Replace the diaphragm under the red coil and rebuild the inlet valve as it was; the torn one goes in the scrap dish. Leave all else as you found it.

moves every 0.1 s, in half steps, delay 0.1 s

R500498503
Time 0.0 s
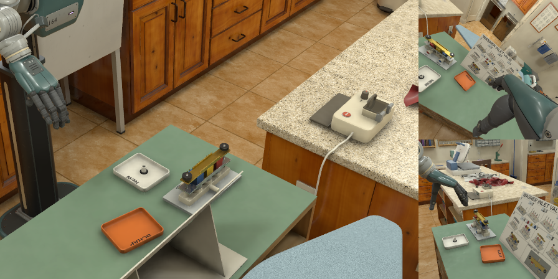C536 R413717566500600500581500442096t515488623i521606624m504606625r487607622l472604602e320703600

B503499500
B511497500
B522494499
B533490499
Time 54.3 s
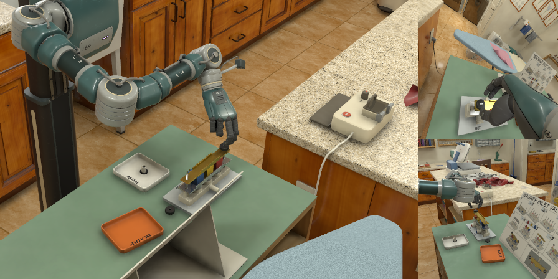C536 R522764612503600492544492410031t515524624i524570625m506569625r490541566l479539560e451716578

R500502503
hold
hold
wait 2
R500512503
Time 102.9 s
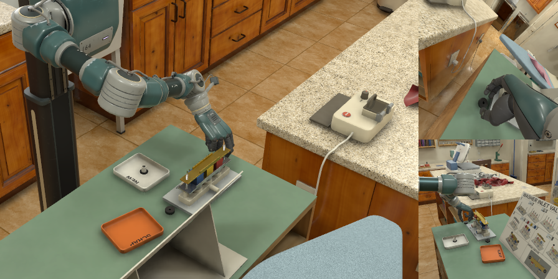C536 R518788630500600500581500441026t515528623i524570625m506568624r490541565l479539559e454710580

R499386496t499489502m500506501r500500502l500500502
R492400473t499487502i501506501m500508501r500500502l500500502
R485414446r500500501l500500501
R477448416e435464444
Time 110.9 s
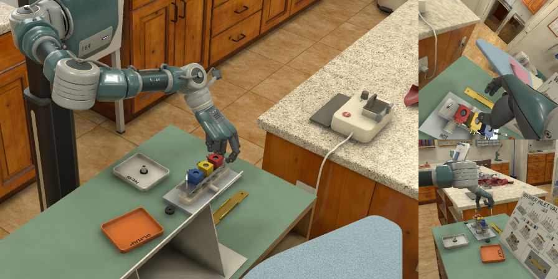C536 R518763596500600500581500441049t515514624i524578625m507579625r490540566l479539559e432694561

R490534536
R495538517
R498530504
R500516503
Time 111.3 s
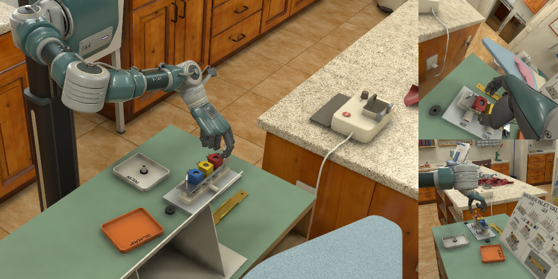C536 R515769605500600500581500441051t514513624i524579625m507579625r490540566l479539559e436698564

hold
R500500503
hold
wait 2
R500510500
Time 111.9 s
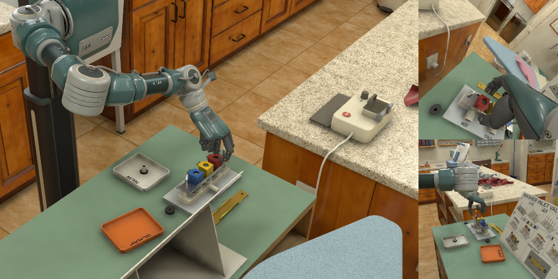C536 R515771605500600500581500441051t514513624i524579625m507579625r490540566l479539559e436699564

R500520500e504506499
R498524501
R500518503
R500510503
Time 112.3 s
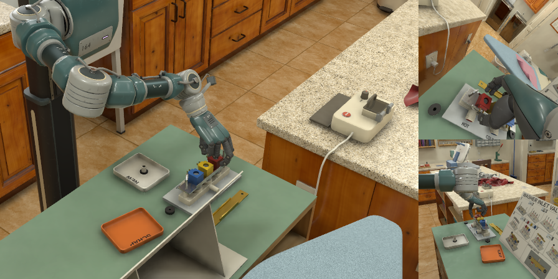C536 R515775604500600500581500441051t514513624i524579625m507579625r490540566l479539559e437700564

R500504503
R498500504
Rt501506500i500495500m500495500
hold
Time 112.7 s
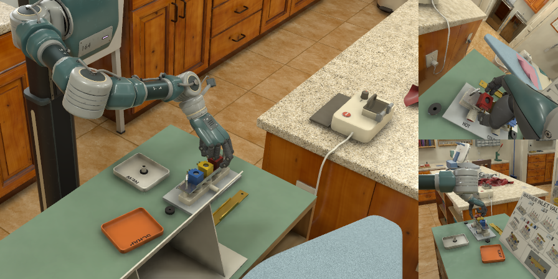C536 R515776604500600500581500441051t514513624i524579625m507579625r490540566l479539559e437701564

Rt500506500m500495500
Rt500504500i500496500m500495500
Rt500499500i500496500m500495500
Ri500496500m500499500
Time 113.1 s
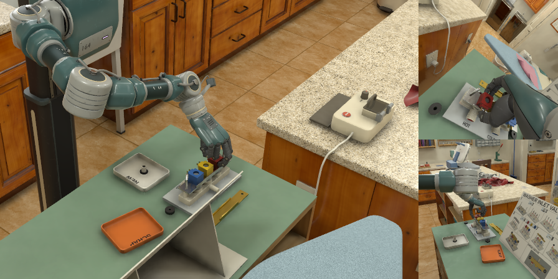C536 R515776604500600500581500441040t515519624i524574625m507573625r490540566l479539559e437701564

Rt500503500i499500500
Rt501511499i499499500m500498499r500500498l500500499
Rt501516497i499497499m499494498r500500497l501500497
Rt501515497i500494499
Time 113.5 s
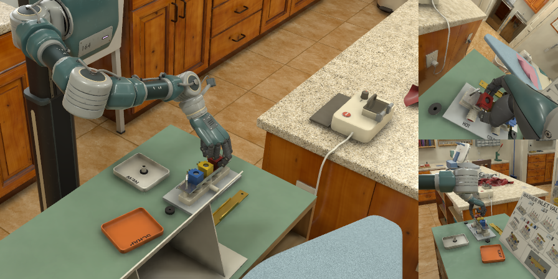C536 R515776604500600500581500441038t515520624i523573625m507573625r490540565l479539559e437701564

R500492503t500514497i500492499m499492498r500500497l501501497
R501478502r500500497l501500497
R500454503m500492498
R498430504r500500497l500500498
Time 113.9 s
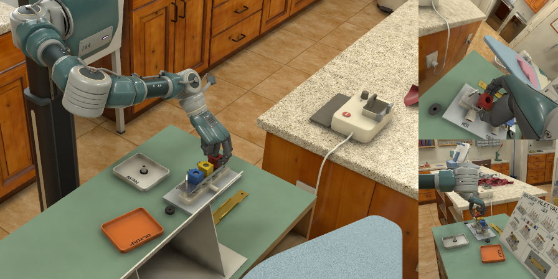C536 R515773604500600500581500441036t515521624i524572625m506572625r490540561l479539555e437700564

R487426516e493456498
R472440535r500501497l500500498e500462503
R452466556e504478505
R436488571l500501498e509490508
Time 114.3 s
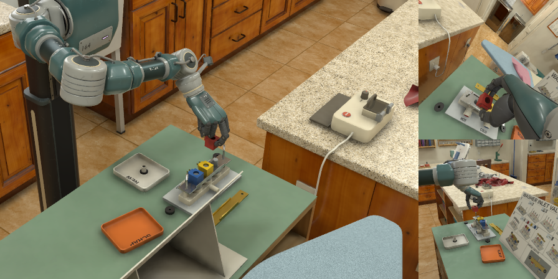C536 R511760609500600500581500441036t515521624i524572625m506572625r490540558l479539553e435693563

R433518573
R441546564r499501499
R459576548
R479596525
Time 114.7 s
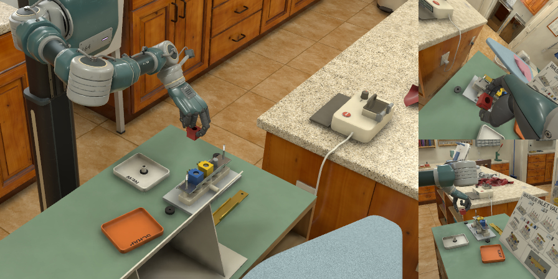C536 R499766622500600500581500441036t515521624i524572625m506572625r490541557l479541551e439694566

R492600509r500501499l500501499e513562513
R498594504e510554513
R498576504e507544512
R498554504e502534506
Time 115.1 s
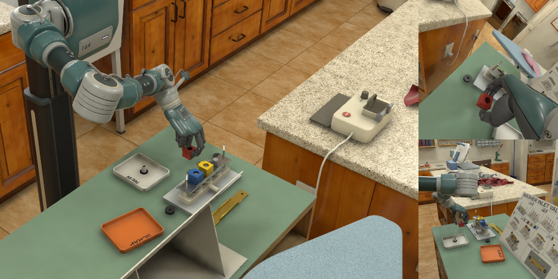C536 R497786624500600500581500441036t515521624i524572625m506572625r490542556l478541551e442707568

R500528503
R500512503
hold
hold
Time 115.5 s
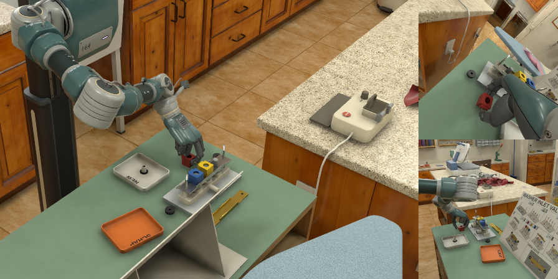C536 R497791624500600500581500441036t515521624i524571625m506571625r490542556l478542551e443712569

Rt500507499i499497499m500497499
Rt500501500i500500501m500500501
Rt500499500i500501500m500501500
R498502501t500499500i500502500m500502500
Rt500498500i500502500m500502500
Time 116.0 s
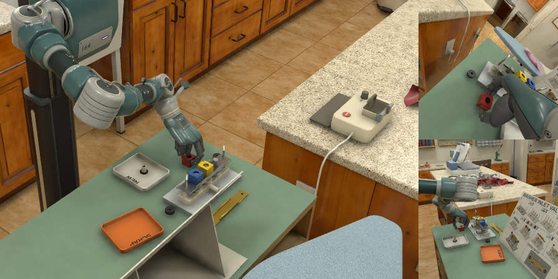C536 R497791624500600500581500441039t515519624i524573626m506573625r490542556l478542551e443712569

Rt500498500i500503500m500503500
R500500503t500496500i500504500m500504500
Rt500497500
Rt500499500i500503500r500500503l500499503
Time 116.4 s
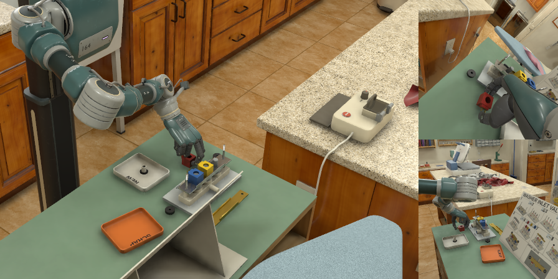C536 R497792624500600500581500441046t515516624i524576626m506576625r490542556l478542551e442712569

Rm500501500r500499504
R500490503r500498507l501498506
R500474503m500501500l501499503
R500446503r500500504
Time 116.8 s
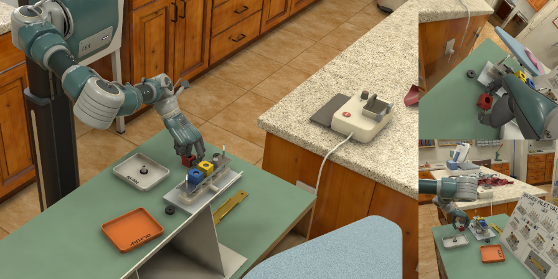C536 R497790624500600500581500441048t515515624i524578626m506578625r490540561l478540555e442712569

R500416503r500500502l500500502e497446492
R503398495t500499500i500501500m500502500r500500502l500500503e489430486
R509396480r500500502l500500502
R520416454m500501500l500500502
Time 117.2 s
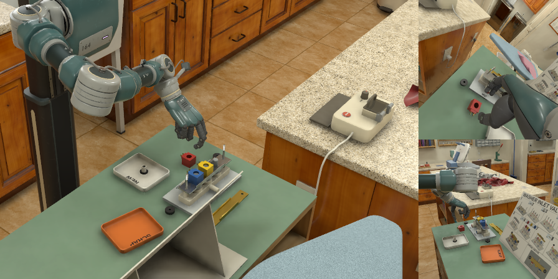C536 R497773623500600500581500441049t515515624i524579626m506579625r490540565l478539558e441702567

R532446424r500500501e451456470
R538474406e445476469
R541490404e450494473
R533508420l501500500e465506482
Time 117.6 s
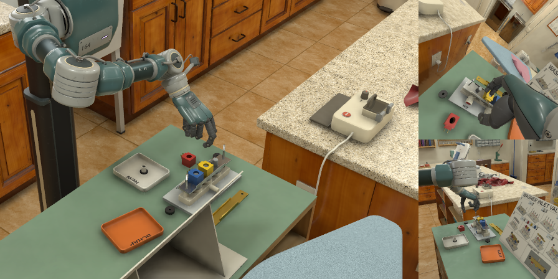C536 R504763606500600500581500441050t515514624i524579626m506580625r490540566l478539559e432692561

R525520445
R513534472
R505538491
R500530500
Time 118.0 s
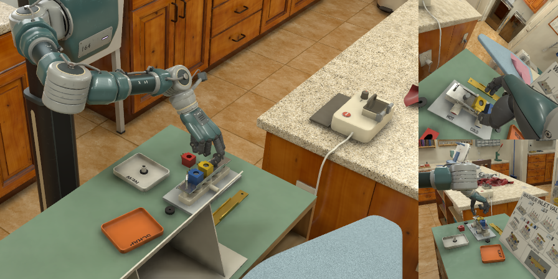C536 R509768595499600500581501441050t515514624i524579626m506580625r490540566l479539559e427695559

R498516504
hold
R500500503
R500500503
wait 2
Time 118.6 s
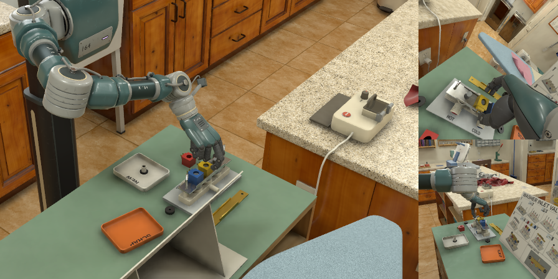C536 R509771595500600500581500441050t515514624i524579626m506580625r490540566l479539559e427697559

hold
R498510504
R498522504
R500526503
R500520503
R500510503
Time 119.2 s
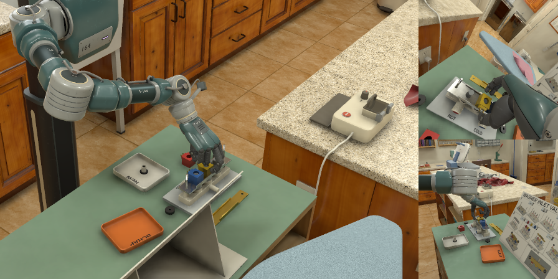C536 R509775596500600500581500441050t515514624i524579626m506580625r490540566l479539559e428700559

hold
R500500503
Rt500503500i500497500m500498500
Rt500505500i500495500m500495500
Ri500495500
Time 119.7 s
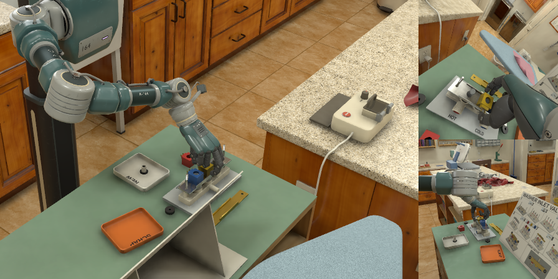C536 R509776596500600500581500441048t515516624i524578626m506579625r490540566l479539559e428701559

Rt500504500i500494500m500495500
Rt500499500i500494500m500495500
Ri500494500
Ri500500499m500495500
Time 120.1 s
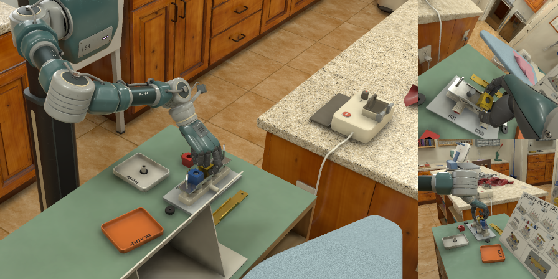C536 R509776596500600500581500441040t514517624i524572626m506573625r490540566l479539559e428701559

Rm500495500
Rt501504500i500496500m500499500
Rt501510499i499493500m500498499r500500498l500500499
Rt501515498i499491499m500495498r500500497l500500497
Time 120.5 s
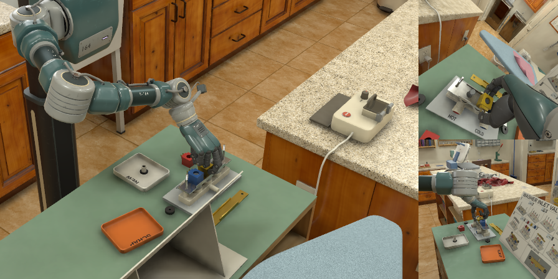C536 R509776595500600500581500441039t515517625i524571626m506571626r490540566l479539559e428701559

Rt501515498i499491498m500493498
R500498503t501516497i499489497m500492497r500500497
R500486503r500500497l501501498e502488499
R498468504i499490498l501501498e497474500
